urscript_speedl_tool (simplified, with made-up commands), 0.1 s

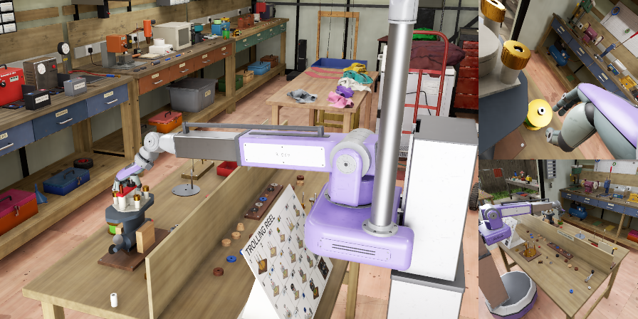R -396 785 1664, 0 100 0, -100 0 -2, 32, tips 15 24 122, 23 71 123, 6 71 123, -9 31 78, -18 32 70. Base. Camera 907, 0 36 93, 100 0 0

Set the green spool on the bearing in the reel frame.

speedl(in_tool([0.014, 0.062, 0.034, 0.02, -0.01, -0.73]), a=5)
rq_move(167)
set_thumb([0.000, 0.000, 0.000])
set_index([0.000, 0.000, 0.000])
set_middle([0.000, 0.000, 0.000])
set_ring([0.000, 0.000, 0.000])
set_little([0.000, 0.000, 0.000])
set_base([0.000, 0.000, 0.00])
